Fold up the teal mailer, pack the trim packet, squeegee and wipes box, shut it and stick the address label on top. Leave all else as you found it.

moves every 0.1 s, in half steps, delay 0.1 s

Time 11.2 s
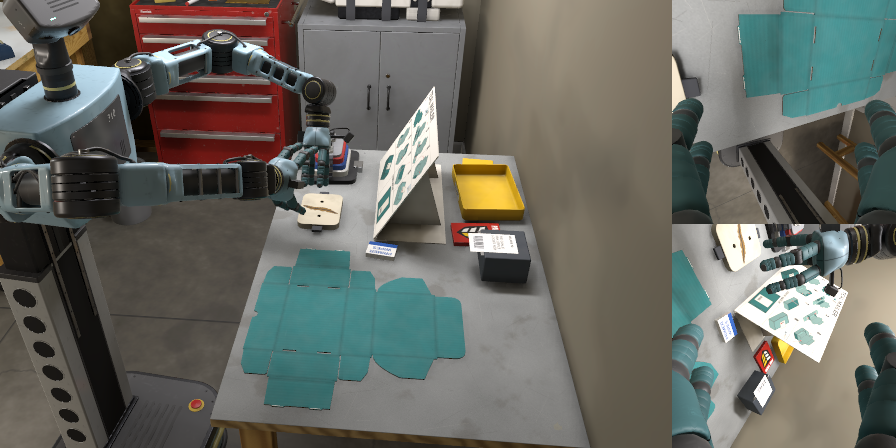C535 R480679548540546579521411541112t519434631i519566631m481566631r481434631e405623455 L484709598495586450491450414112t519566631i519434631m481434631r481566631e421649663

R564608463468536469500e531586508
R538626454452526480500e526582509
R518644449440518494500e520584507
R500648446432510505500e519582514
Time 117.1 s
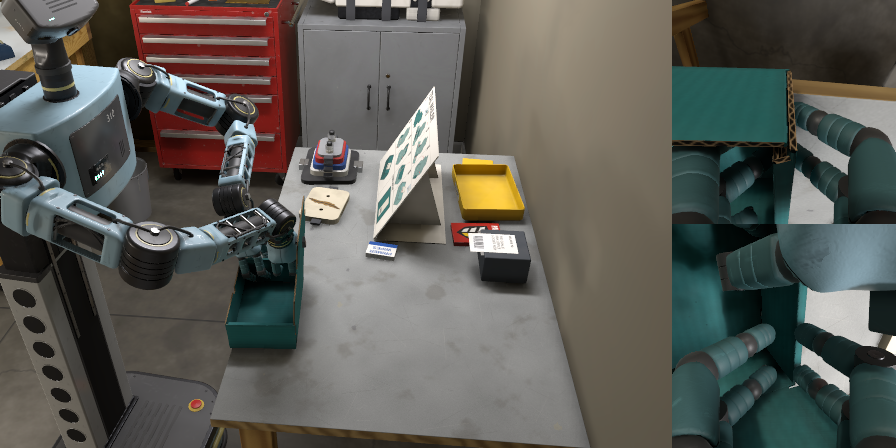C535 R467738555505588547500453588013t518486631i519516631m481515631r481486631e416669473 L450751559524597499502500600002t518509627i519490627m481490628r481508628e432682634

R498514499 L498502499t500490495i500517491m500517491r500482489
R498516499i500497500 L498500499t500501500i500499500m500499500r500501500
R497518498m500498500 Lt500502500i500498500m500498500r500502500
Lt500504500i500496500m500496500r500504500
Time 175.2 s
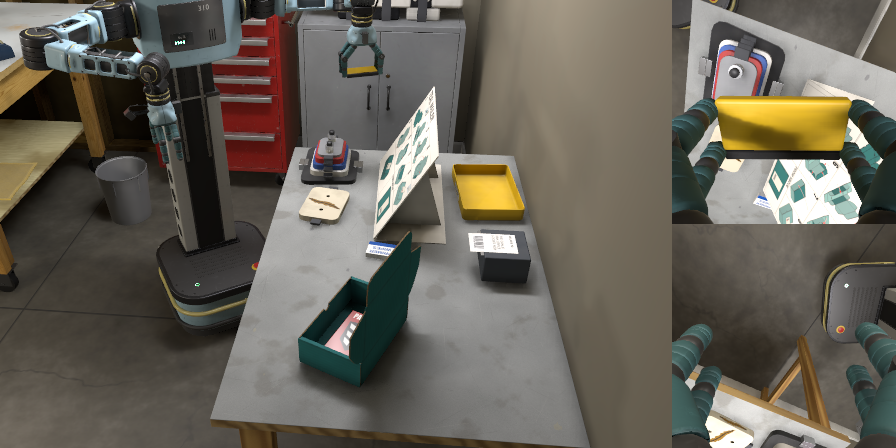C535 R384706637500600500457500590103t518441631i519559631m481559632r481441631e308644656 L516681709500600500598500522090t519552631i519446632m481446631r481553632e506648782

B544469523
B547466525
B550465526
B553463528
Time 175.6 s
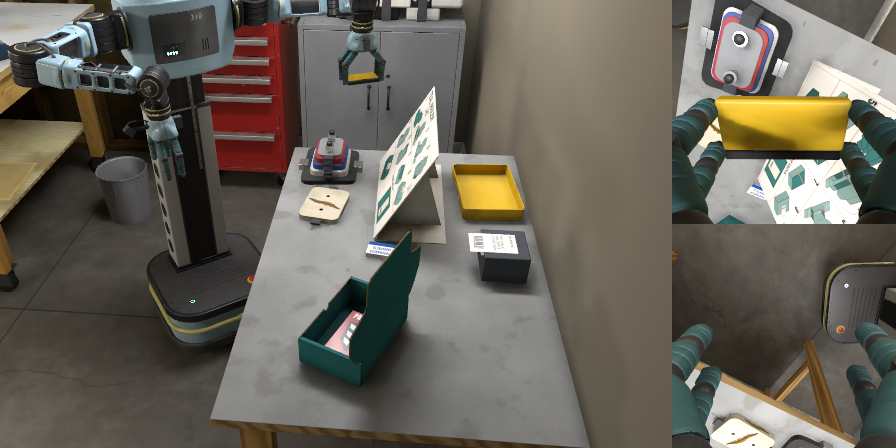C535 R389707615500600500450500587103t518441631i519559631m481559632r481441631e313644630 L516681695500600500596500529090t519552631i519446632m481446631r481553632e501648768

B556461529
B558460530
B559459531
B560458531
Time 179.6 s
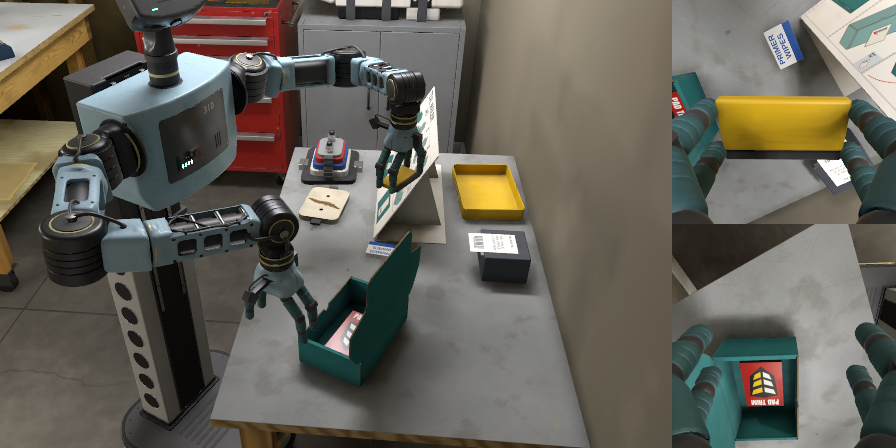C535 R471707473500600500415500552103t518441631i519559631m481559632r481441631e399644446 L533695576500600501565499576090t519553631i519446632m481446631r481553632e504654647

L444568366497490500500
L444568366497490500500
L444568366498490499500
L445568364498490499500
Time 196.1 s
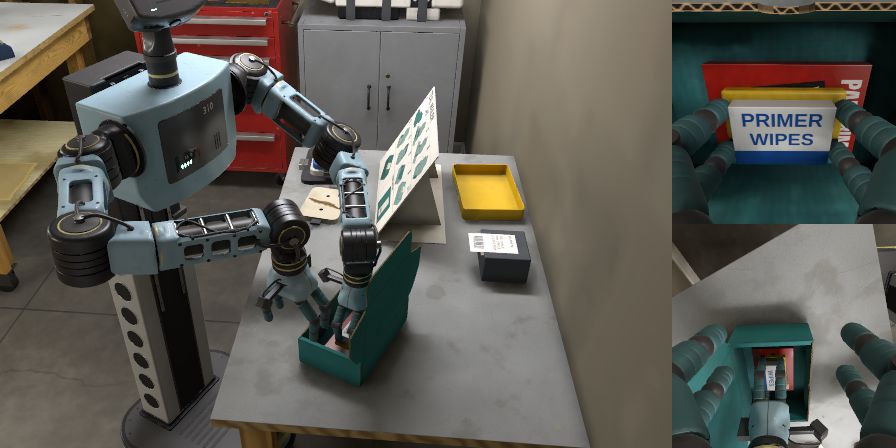C535 R480704470504599510415499552080t518452631i519548631m481549632r481452631e402645447 L508746508500600500551500586073t519543631i519454631m481454631r481543631e497677582

R635466467536498477500t500511500i500488500m500490500r500511500e583512538 Lt500510500i500492500m500492500r500509500
R613472473530500480500t500511500i500488500m500490500r500511500 Lt500506500i500496500m500496500r500506500
R573480484519500484500t500512500i500488500m500489500r500511500 L498494503t500501500
Rt500512500i500488500m500489500r500512500 L498482503
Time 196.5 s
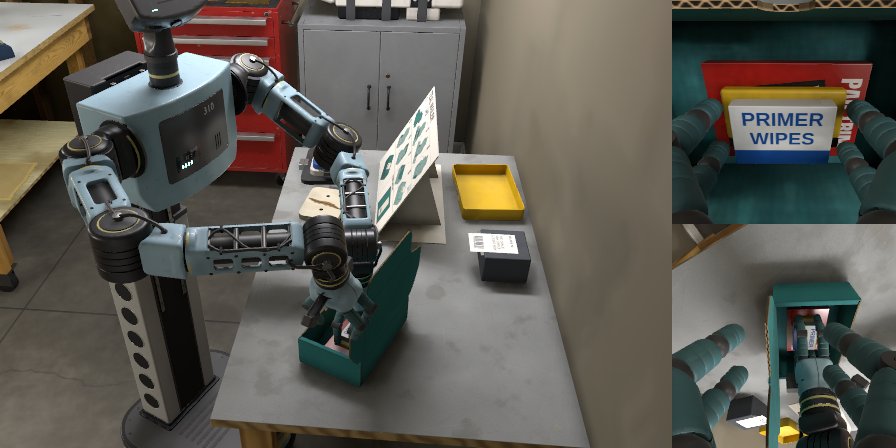C535 R501700466513595528414497551052t518466631i519534631m481538632r481464631e415647452 L508746508500600500551500586088t519553631i519448631m481448632r481551632e497677582

Rt500506500i500495500m500488500r500511500 L498466503
Rt500505500i500494500m500494500r500506500 L498440503
Rm500494500r500505500 L499412502
Rt500504499i500495499m500495499r500505499 L500390520496518502500
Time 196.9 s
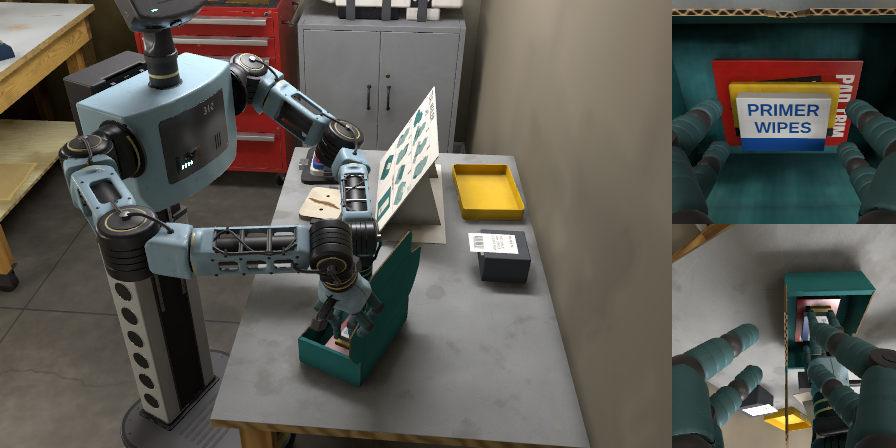C535 R503699465517594530414499551035t518475632i519526631m481527632r481475632e417647453 L507740508500600500551500586087t519552631i519448631m481448631r481551632e498675583

Rt500501500i500498500m500496500r500502500 L501378550491550506500
Rm500498500 L507376579483582507500e557456605
Rm500499500r500499500 L517376599478602506500
L535380602475610504500
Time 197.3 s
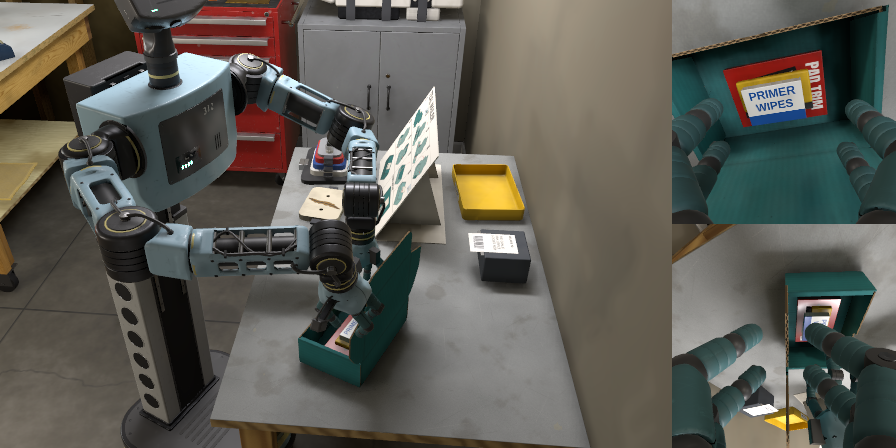C535 R504699465517594530414499551030t518477631i519523631m481523632r481477631e417647453 L508722514498600494572506569087t519552631i519448631m481448631r481551632e505669592

L557388598473612500500
L583402583471612499500
L612422564469612495500
L634446543467610491500
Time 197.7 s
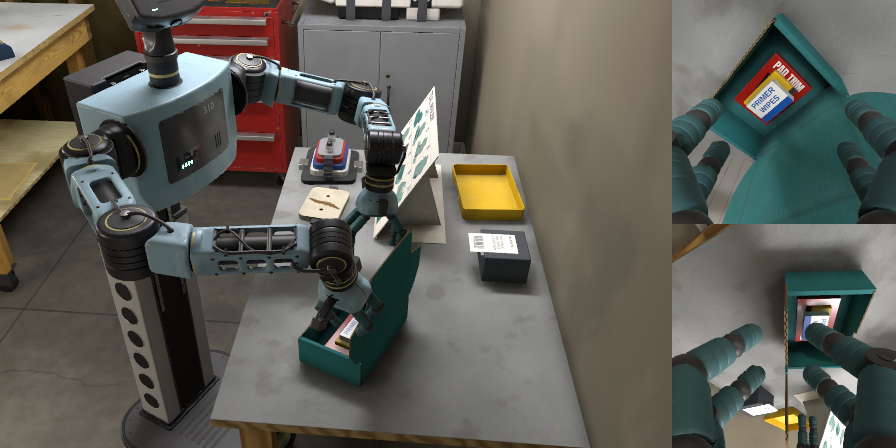C535 R504699465517594530414499551030t518477631i519523631m481523632r481477631e417647453 L518704529490598483598512514087t519552631i519448631m481448631r481551632e510663612

L650468522462608487500
L629484509468590487500
L585492502478558489500
hold
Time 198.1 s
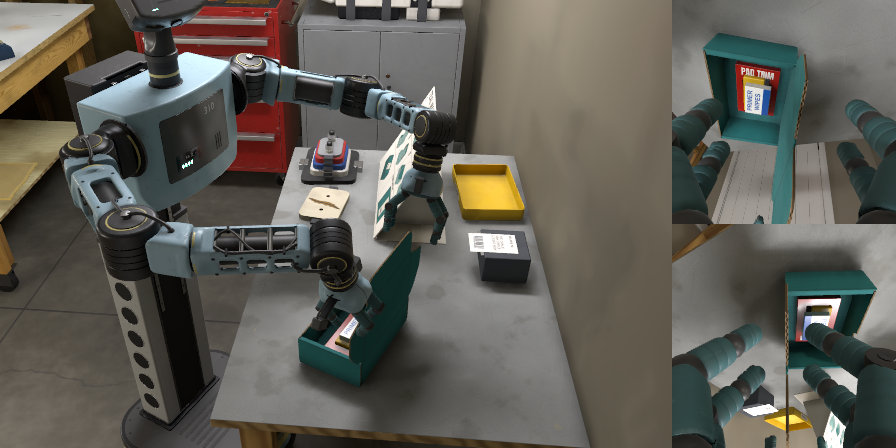C535 R504699465517594530414499551030t518477631i519523631m481523632r481477631e417647453 L539699532482594472591505459087t519552631i519448631m481448631r481551632e511660614

R496498502
hold
hold
hold
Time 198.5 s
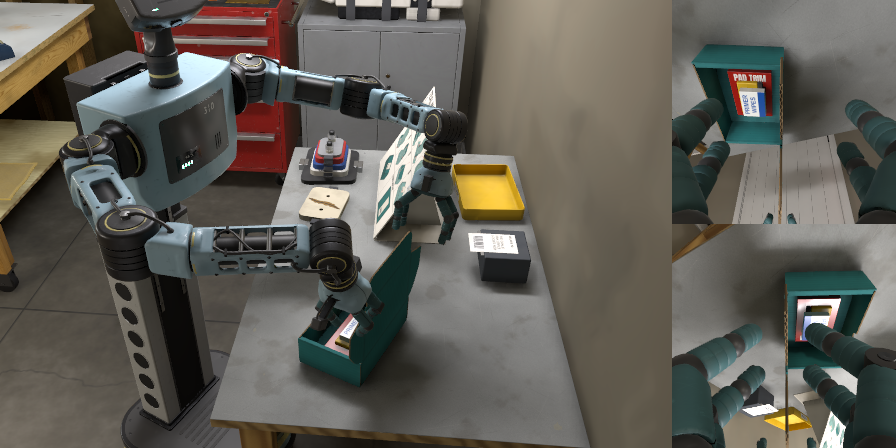C535 R504699465517594530414499551030t518477631i519523631m481523632r481477631e417647453 L542699532482594471588502452087t519552631i519448631m481448631r481551632e511660612

L499500502
hold
R498498503
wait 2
R499500502
R499500502
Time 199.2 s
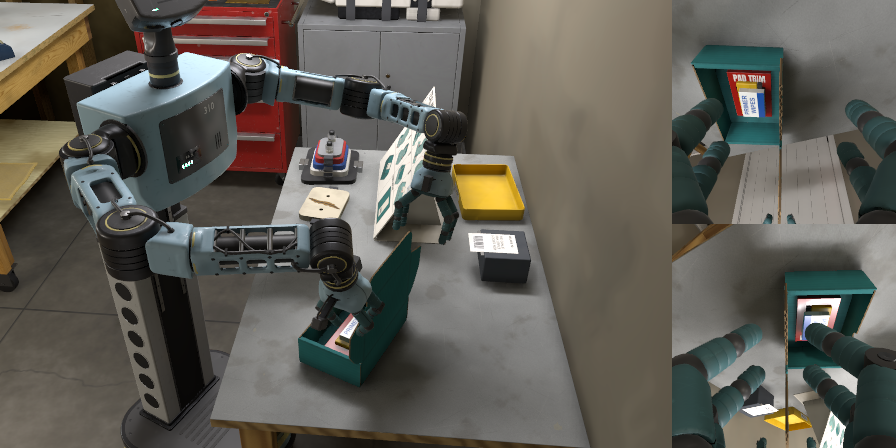C535 R504699466517594530414499551030t518477631i519523631m481523632r481477631e417647453 L542699532483594471588501452087t519552631i519448631m481448631r481551632e511660612

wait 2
R497504500 L497504500t500494500i500505500m500505500r500495500
R498512503 L497510500t500488500i500511500m500511500r500489500
R501524506 L497516500t500488500i500511500
R502536511 L496518499t500488500i500511500m500511500r500490500
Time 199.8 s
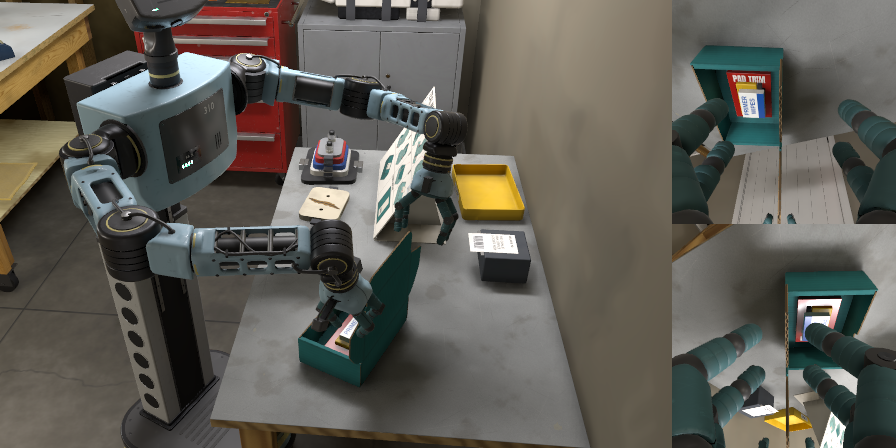C535 R504700466517594530414499551030t518477631i519523631m481523632r481477631e418647453 L542700532483594471588502452074t519544631i519454631m481454632r481546632e511660612

R503544512 L497518498t500488500i500511500m500511500r500489500
R504548515 L495516496t500488500i500512500m500511500r500489500
R504550515 L495516496t500488500i500512500m500511500r500489500
R504546515 L492518497t500495500i500512500m500512500r500488500
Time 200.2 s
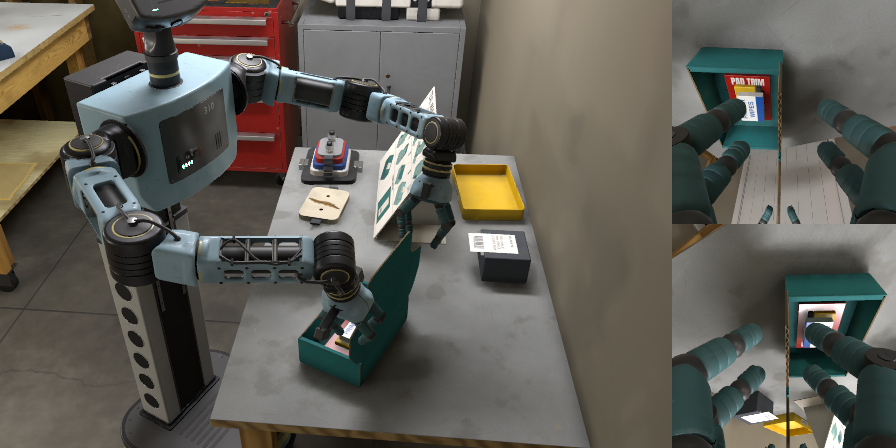C535 R505707467517594530414499551030t518477631i519523631m481523632r481477631e419650454 L542703531483594471588501452047t519530631i519467631m481466632r481534632e511661612

R502534511 L492518497t500495500i500506500m500506500r500494500
R501518506500500500500 L494518495i500505500m500506500r500494500
L495516496t500495499i500505498m500506498r500494498
L495516496t500499499i500502499m500502499r500498499
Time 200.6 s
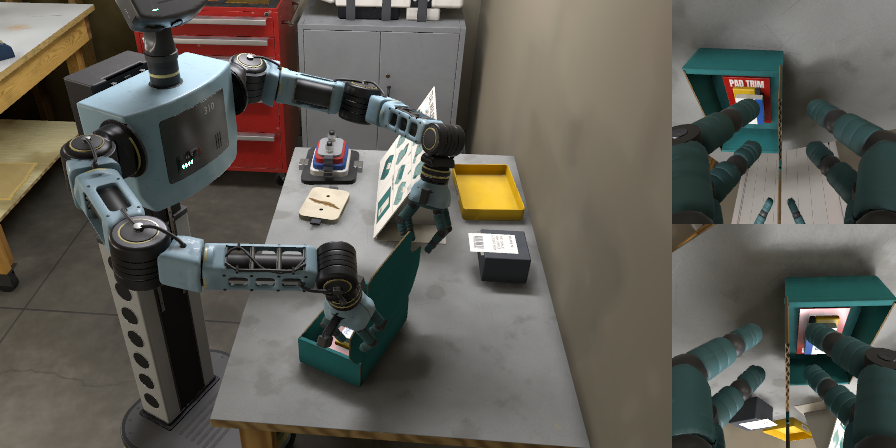C535 R506712469516594530414499551030t518477631i519523631m481523632r481477631e420653455 L541706531483594471588502452032t519524631i519475631m481475632r481525632e510662612

L495518496t500501500i500501500m500501500r500499500
L495518496t500501500
L495518496
L495518496
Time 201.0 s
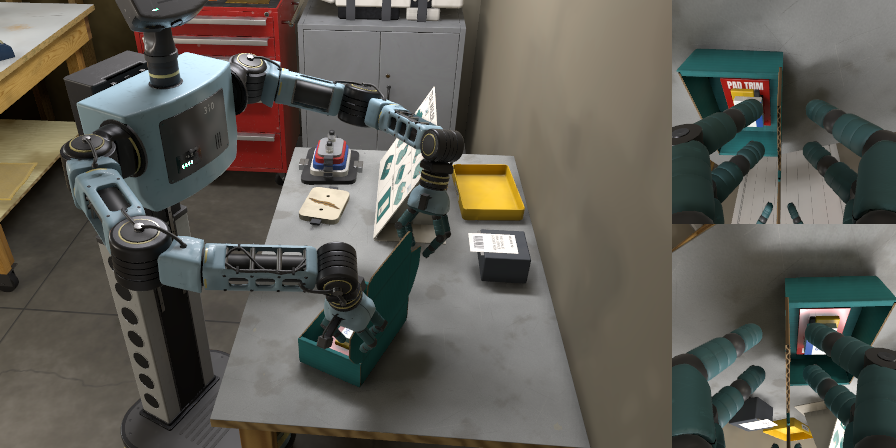C535 R506713469516594530414499551030t518477631i519523631m481523632r481477631e420653455 L541709530482594471588502452030t519523631i519477631m481477631r481523631e510664611

L495518496e499500494
L494516498
L496510499
L496506499
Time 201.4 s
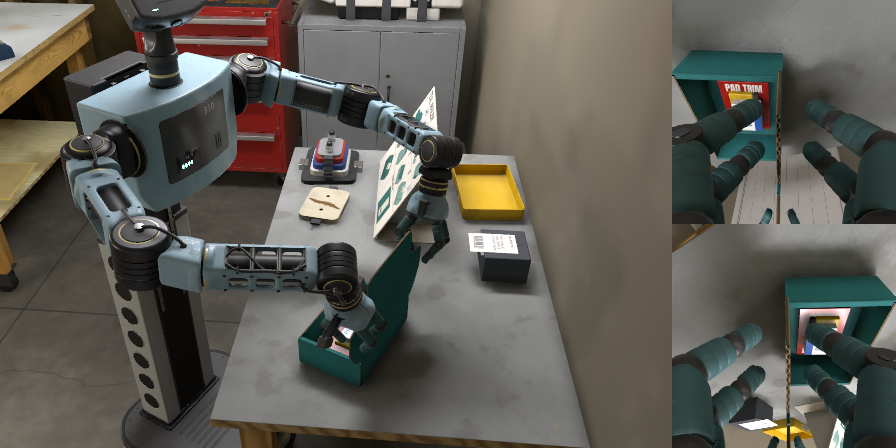C535 R506713469516594530414499551030t518477631i519523631m481523632r481477631e420653455 L541712529483594471588502452030t519523631i519477631m481477631r481523631e510664611

hold
hold
hold
Rt500507500i500494500m500493500r500506500 Lt500496501i500505500m500506500r500494500
Rt500506499i500495499m500494499r500505499
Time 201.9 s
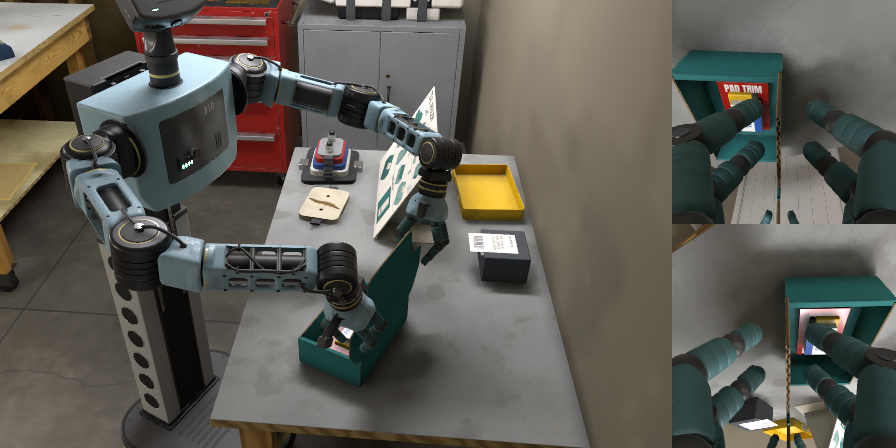C535 R506713469516594530414499551030t518477631i519523631m481523632r481477631e420653455 L540712529483594471588501452030t519523631i519477631m481477631r481523631e510664611

Rt500514495i500479492m500478492r500521492 Lt500496501i500505500m500506500r500494500
Rt500506500i500495500m500494500r500505500 Lt500494500i500505500m500506500r500494500
Rt500503501i500498501m500497501r500502501 Lt500494500i500505500m500506500r500494500
Rt500500502i500502503m500507503r500498503 Lt500494500i500505500m500506500r500494500
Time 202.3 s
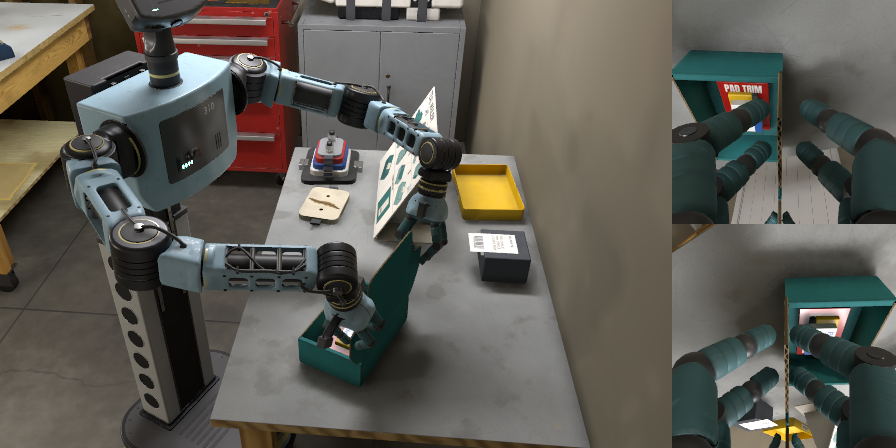C535 R506713469516594530414499551006t518488629i519510628m481509628r481490628e420653455 L540712529483594471588501452019t519518632i519482631m481483631r481517631e510664611

Rt500503499i500496499m500495499r500504499 Lt500494500i500505500m500506500r500494500
Rt500515493i500478489m500477488r500522489 Lt500494500i500505500m500506500r500494500
Rt500504499i500494498m500493498r500506498 Lt500494500i500505500m500506500r500494500
Rt500509496i500486493m500485493r500514493 Lt500494500i500505500m500506500r500494500
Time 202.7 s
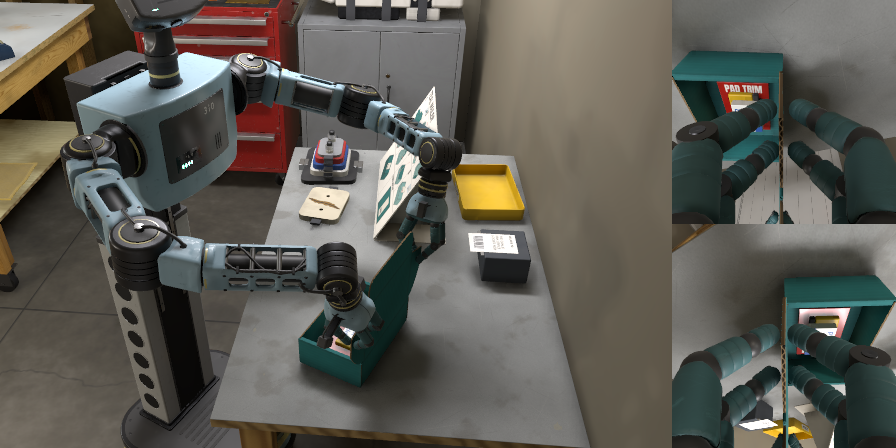C535 R506713469516594530414499551000t518492629i519508629m481508629r481492629e420653455 L540712529483594471588501452006t519510632i519488631m481490632r481510632e510664611

Rt500507497i500490495m500489494r500512495 Li500505500m500501500
R498498503m500489495r500511495 Lt500498499i500502500m500504499r500497499
Rt500506498i500492497m500491496r500509496 Lt500487493i500519490m500522488r500480489
Rt500505498i500493497m500492496r500508496 Lt500476484i500535475m500537473r500465474
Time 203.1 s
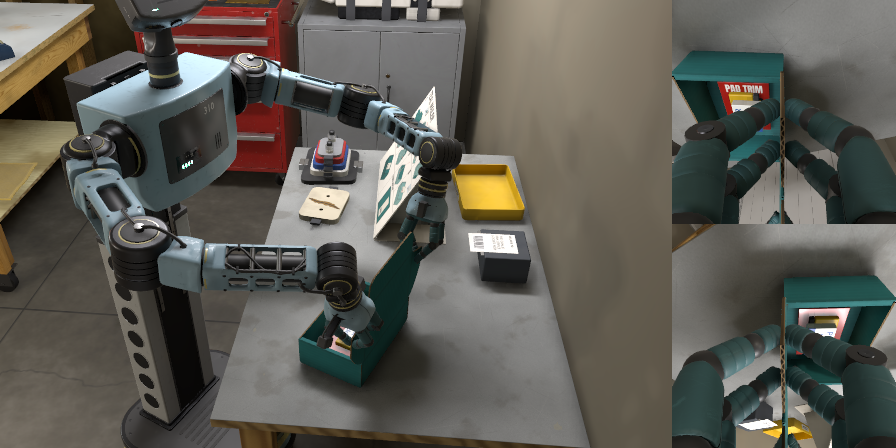C535 R506713469516594530414499551000t518492629i519507629m481507629r481492629e420653455 L540712529483594471588501452000t519507632i519491632m481491632r481507632e510664611

Rt500504498m500493496 Lt500469477i500542462m500544460r500458461
Ri500494497m500494497r500506497 Li500541463
R496498502500502500500t500503499i500495498r500506498 L496498502500498500500t500471479i500541464
R494498505499516502500i500494497 L492498504500486500500r500459463
R490498507496532502500t500504498i500493497m500493497r500507497e487488491 L488498506501472498500
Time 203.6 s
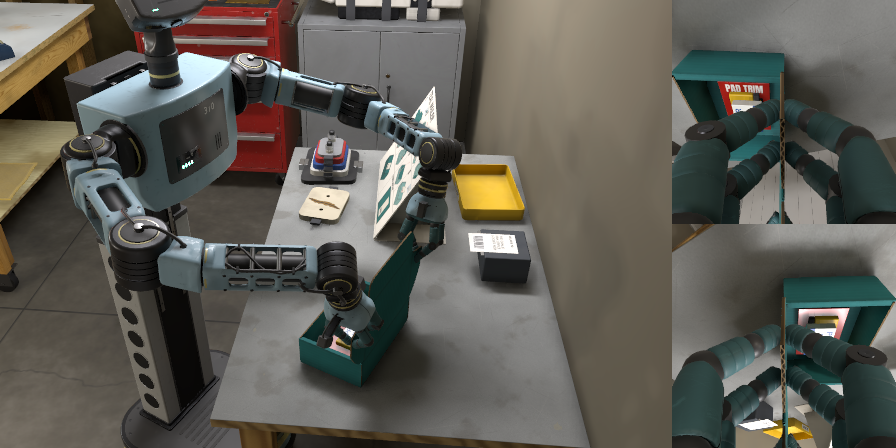C535 R505713469516594530414499551000t518492629i519507629m481507629r481492629e420653455 L540713529483594471588502452000t519505630i519493631m481493631r481505631e510664611

R486498512496550502500i500494497 L483496507504454498500
R481498516495564504500i500495498m500493497r500506497 L480496508505442496500
R480498520496576505500 L475496507507432497500
R481498523495582506500t500506498i500494497m500492496r500507497 L472498504508426499500
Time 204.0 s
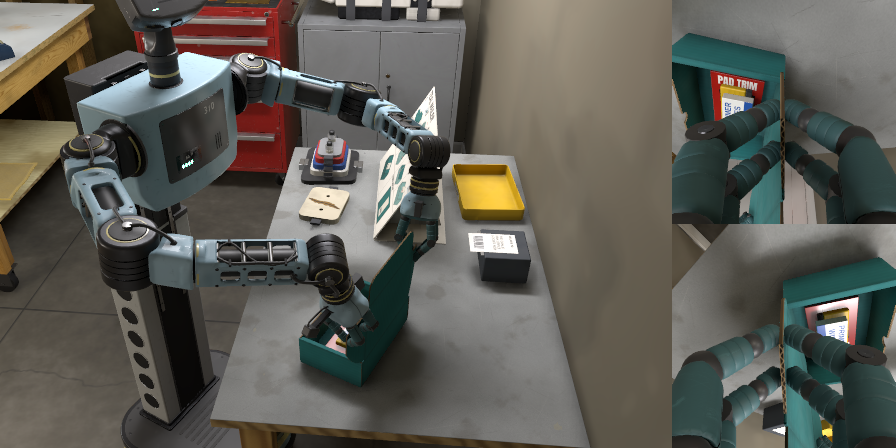C535 R504713470522595522431499572000t518491629i519507629m481508629r481493629e416651453 L538712530491595470597501475000t519505630i519493631m481493631r481505631e510665615

R484498525495586506500i500493497m500490496r500508497e494478495 L472498502507420500500
R488498526497588508500t500507497m500490495r500508496 L471498499509418501500
R490498527497590508500m500490496 L472498494509418501500
R493498527500590507500i500495497m500491496r500507497 L473500493509418501500
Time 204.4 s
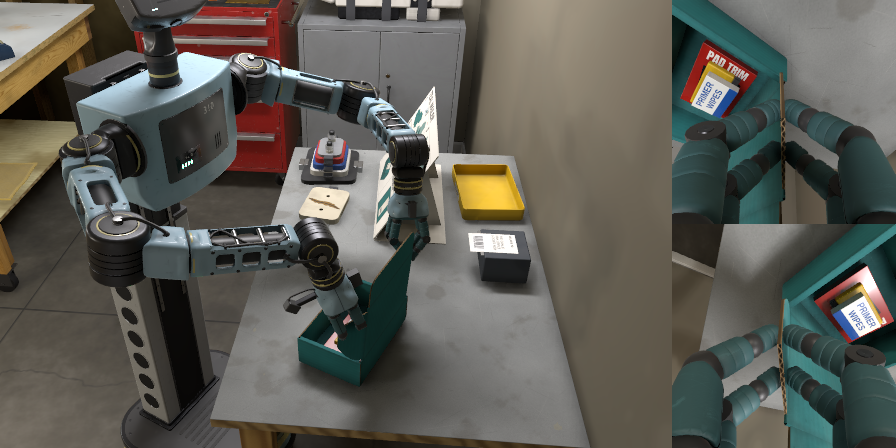C535 R502712474526596509471499596000t518491630i519506629m481508629r481493629e413648451 L534712530504596472598501518000t519505630i519493631m481493631r481505631e510665619

R494500528500590507500t500506498i500495498m500492497r500506498 L474500488509418501500
R497500528500590507500i500496498r500505498e535484520 L475500487508418503500
R497502528499590504500t500505498 L473500486506418502500
R496504529499590502500m500493497 L472502487503420500500e498502462
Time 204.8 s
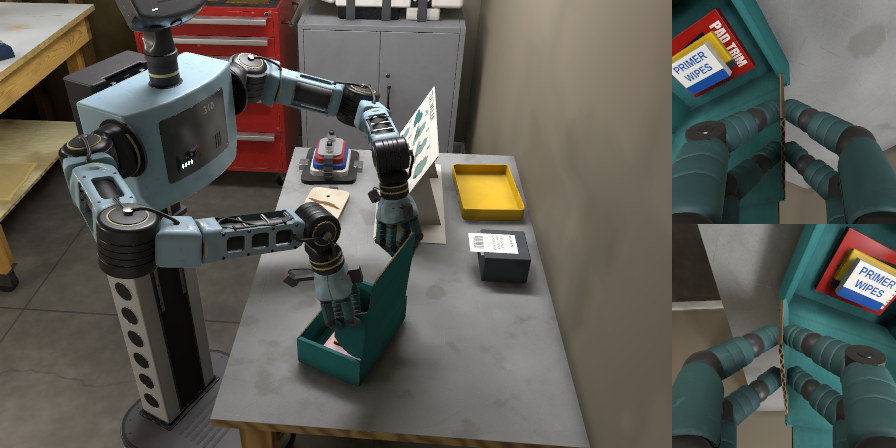C535 R501712478524597496519500598000t518491630i519506629m481508629r481493629e417646453 L531712528514597480581501558000t519505630i519493631m481493631r481505631e510666615

R494506528500584497500t500504498i500497499m500493497r500503499 L471504489500426497500
R493508527497572493500i500498499m500494497r500502499 L471506492496434495500
R480514525492550480500 L468512504489454485500
R468520524485528469500t501506498i500497499m500491496r500502499 L462520515483474473500
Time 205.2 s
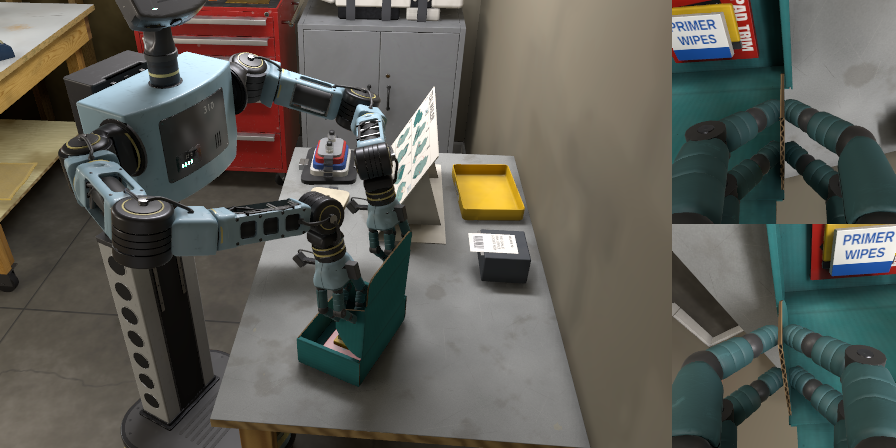C535 R501712482522596485558500581000t518491630i519506629m481510629r481494628e422644456 L527712527523596485553500585000t519505630i519493631m481493631r481505631e509667611

R458528524478512459500t501507497i500495497m500488495r500504498 L456528523477490464500
R455534524476504455500t501508497i500493497m500486494r500506498 L456534527475496460500
R458538524474502454500r500505498 L457540526473500458500
R459542522476502455500t500508496i500493497 L461544523473500458500
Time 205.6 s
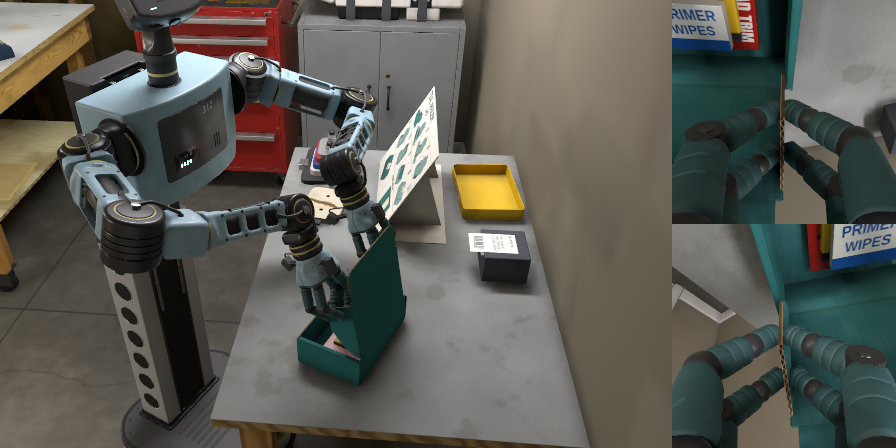C535 R495716486540587471564496577000t518492630i519506628m481510629r481495628e419645454 L521715530544586476546501589000t519505630i519493631m481493631r481505631e508670617

R463548520476500455500m500487495r500504498 L465548521473500458500
R464550519474500454500 L468552521473500458500
R468554517474500454500e515558513 L472556519474500457500
R472554514476500455500i500492497m500485494 L475556517477500461500
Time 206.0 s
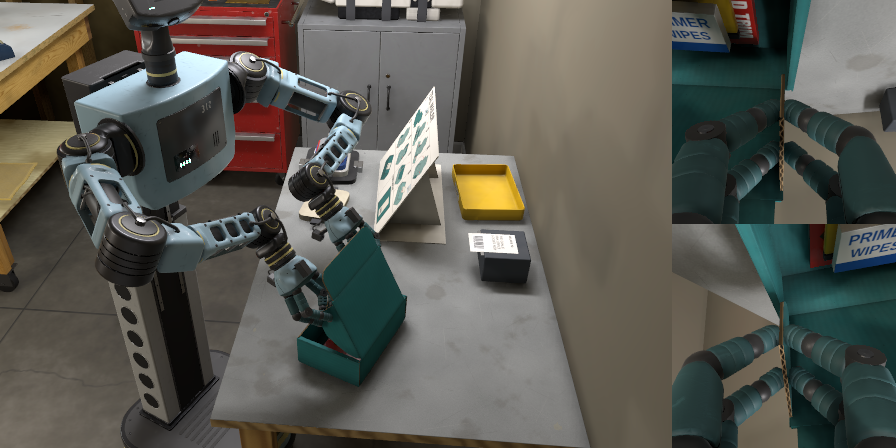C535 R490722489560569460562491578000t518492629i519506628m481510629r481495628e417651454 L515721533564568464547503588000t519505630i519493631m481493631r481505630e505676624

R483540510485500467500i500491496r500505498 L482544512483500473500t500472480i500541463m500543462r500460464
R489526505491500481500
Rm500486494
Ri500492496m500487494
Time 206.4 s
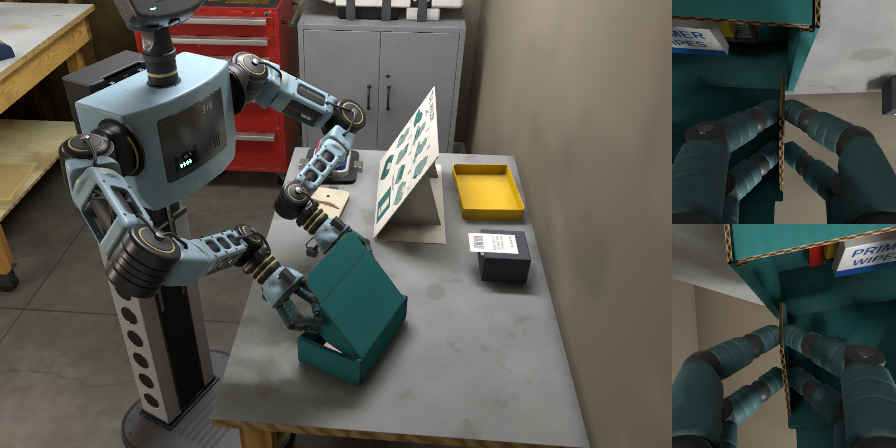C535 R487726491571553454560487579000t518492629i519506629m481509629r481495628e420659456 L513726534574551457547504588000t519505630i519493631m481493631r481505630e502683626

R500506497
hold
Rt500506497i500494497m500491496r500504498
Rt500502499i500498499m500497499r500501499
Rt500499500i500501500m500501500r500499500
Rt500497500i500503500m500503500r500497500
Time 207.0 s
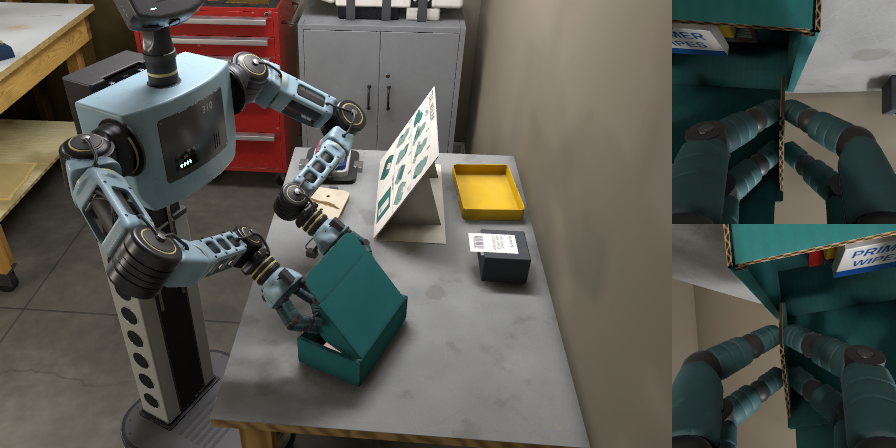C535 R487727491572553454560487579000t518491629i519506629m481509629r481494628e420660456 L513726534575551457547504588000t519505630i519493631m481493631r481505630e501683626

Rt500495500i500505500m500505500r500495500
Rt500492501i500509502m500508501r500490502
Rt501492501i500509502
Rt501493501i500507502r500493502
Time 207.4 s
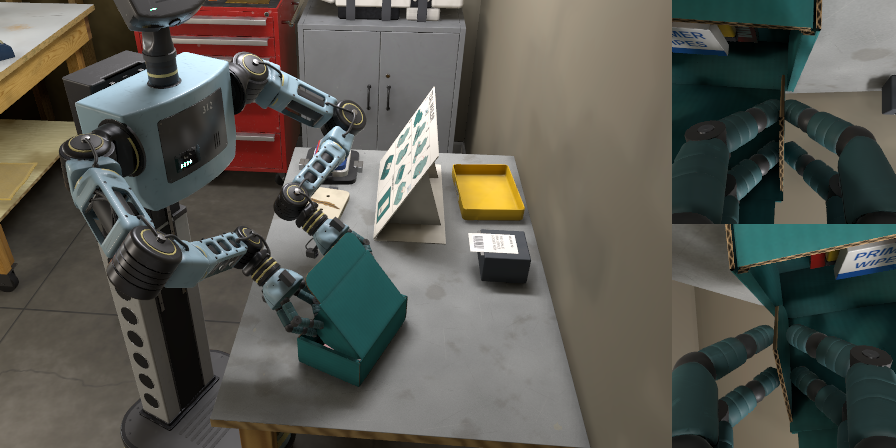C535 R487727491571553454560488579010t518485630i519511629m481514630r481489628e420660456 L513726534575551457547504588000t519505630i519493631m481493631r481505630e501683626

Rt501497501i500505501m500502501r500496502
Rt500500501m500501501r500497501
Rt500502500
R493496503492492504500
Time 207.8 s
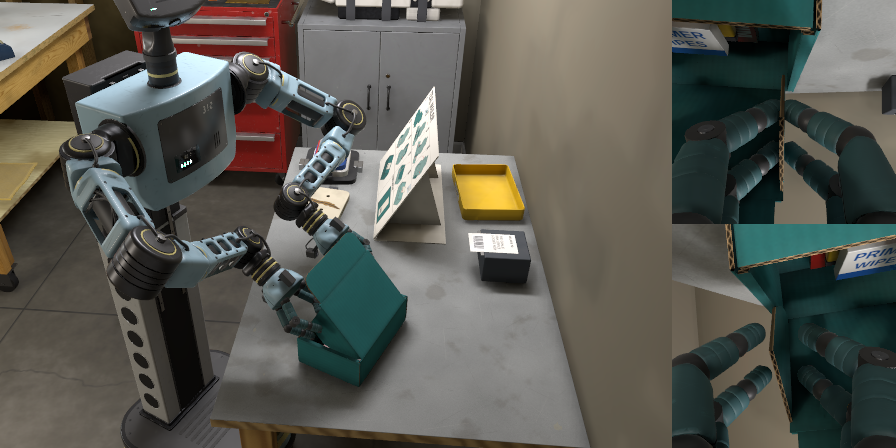C535 R487727491571553454560488579023t519480631i519518631m481519631r481482631e420660456 L513726534575551457547505588000t519505630i519493631m481493631r481505630e501683626

R485490507484484508500
R472478514483482510500 Li500541462
R462468522487486508500
R457462526491490506500
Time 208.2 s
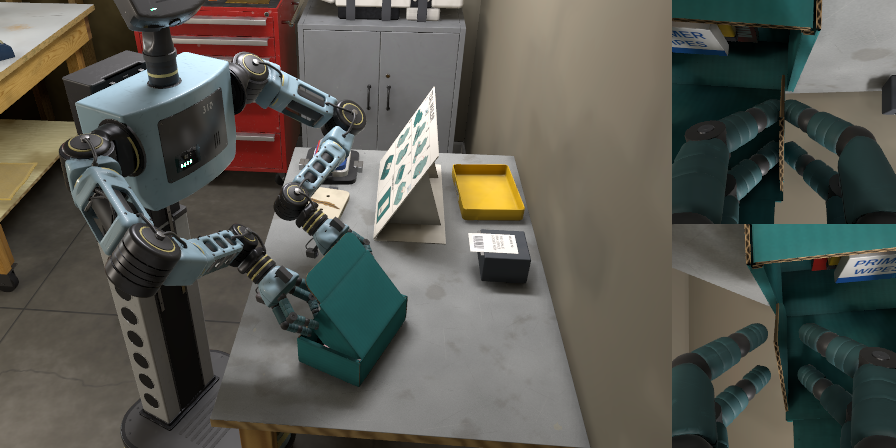C535 R485725492572553456555495584022t519481631i519519631m481519631r481481631e420658456 L513726534575551457547505588000t519505630i519493631m481493631r481505630e501683626

R455458532490488507500
R464456550475468521500e518458506
R474454570457446538500e541436522
R485452578444428551500e548416532
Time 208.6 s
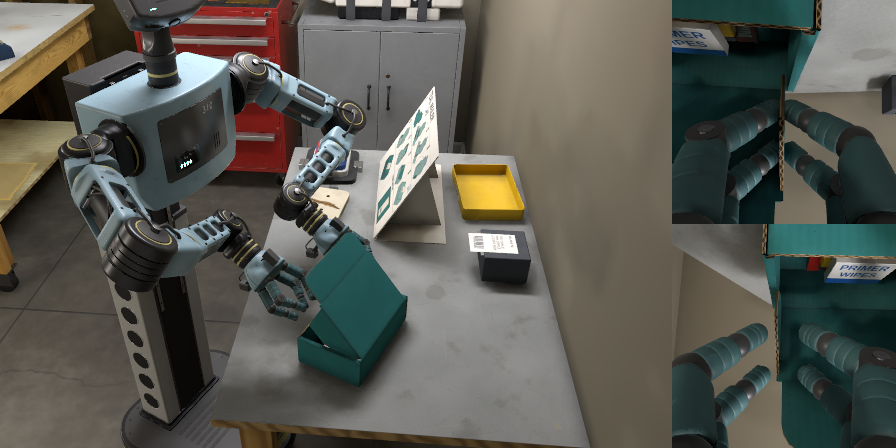C535 R478719498573554459545506589022t519481631i519519631m481519631r481481631e419655455 L513726534575551457547504588000t519505630i519493631m481493631r481505630e501683626

R492452576435420556500e548402540
R499450566431416558500e538388543
R503446557427416556500
R509444549428416554500
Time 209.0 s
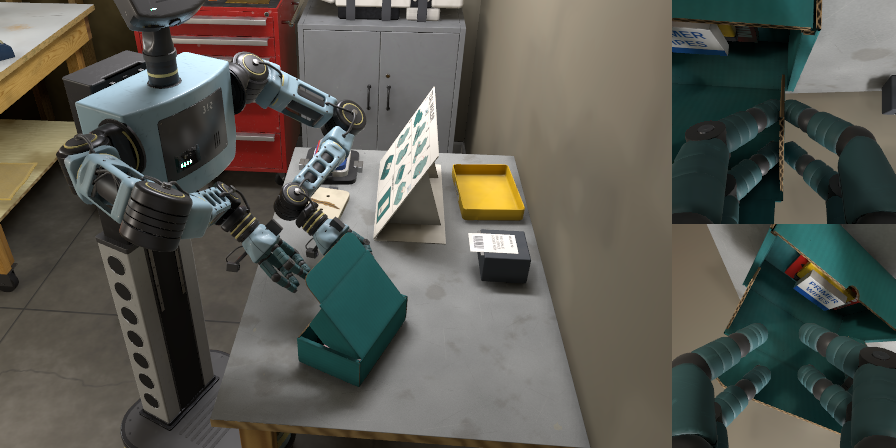C535 R477711510571564469497545589022t519481631i519519631m481519631r481481631e427640460 L513726534575551457547505588000t519505630i519493631m481493631r481505630e501683626

R516442543430418556500
R535436533435420562500
R554432524446428565500
R547444517465450549500
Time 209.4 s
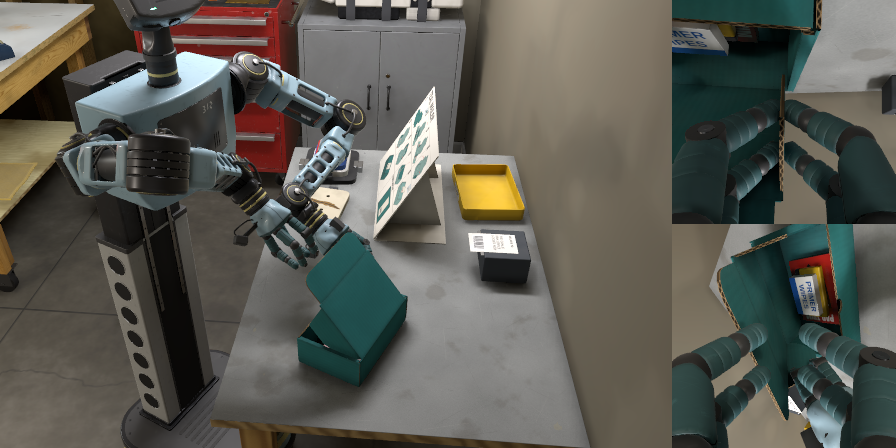C535 R480702516561574473446565554022t519481631i519519631m481519631r481481631e429622468 L513726534575551457547505588000t519505630i519493631m481493631r481505630e501683626

R529466511482470529500
R511486505 Li500542461r500460465
hold
hold
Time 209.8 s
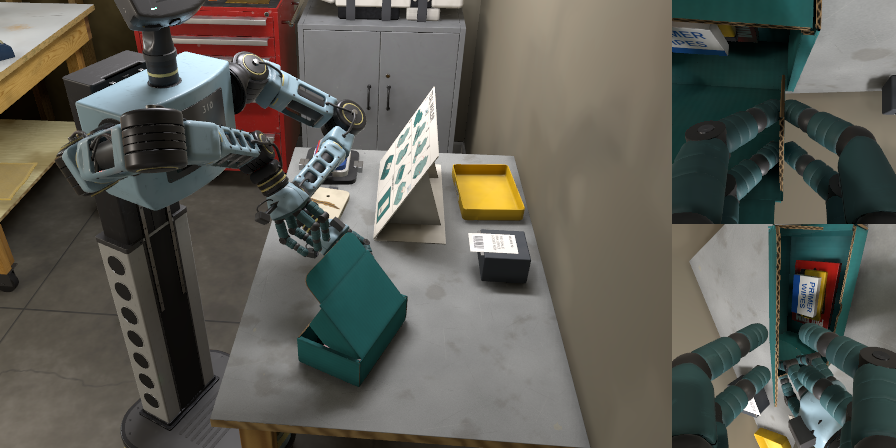C535 R485697518553581474428559536022t519481631i519519631m481519631r481481631e428614473 L513726534575551457547505588000t519505630i519493631m481493631r481505630e501683626

hold
R511500498503508502500t500504500i500495500m500495500r500505500
R523500499504512505500
R526504502504512505500t500504500m500495500
R525508503t500505500i500495500m500495500r500505500
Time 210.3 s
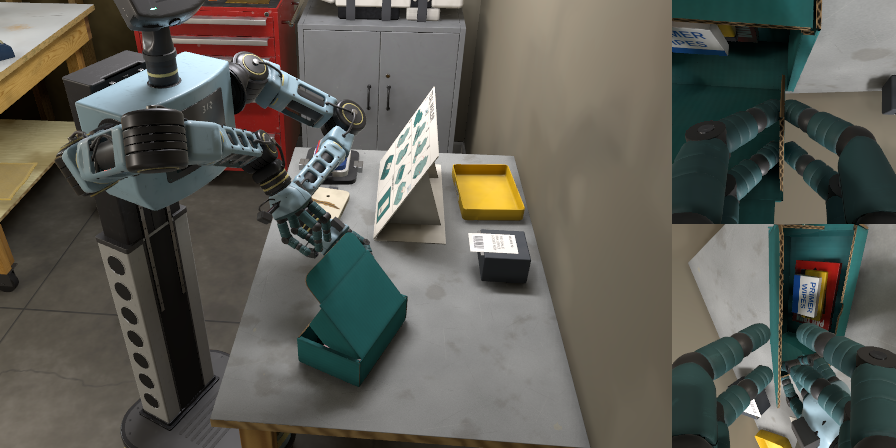C535 R486697518551582473428558538016t519484631i519516631m481516631r481484631e428615473 L513726534575551457547505588000t519505630i519493631m481493631r481505630e501683626

R519512501i500495500m500495500r500505500
R514514501t500505500m500495500
R507518500t500505500i500495500m500495500r500505500
R500520503t500505500i500495500m500495500r500505500
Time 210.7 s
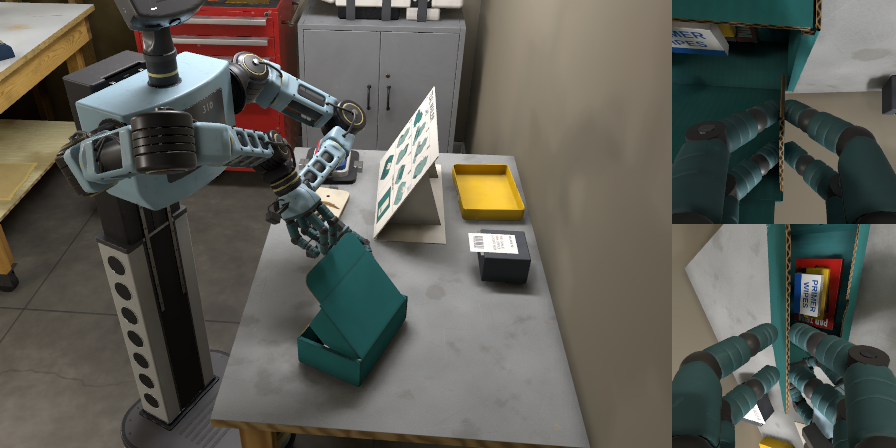C535 R490698518549583472428556541006t519489631i519511631m481511631r481489631e431616474 L513726534575551457547505588000t519505630i519493631m481493631r481505630e501683626

R494522505t500505500i500495500m500495500r500505500
R491522506t500501500i500499500m500498500r500501500
R492518504t500505498i500492496m500491496r500508496
hold
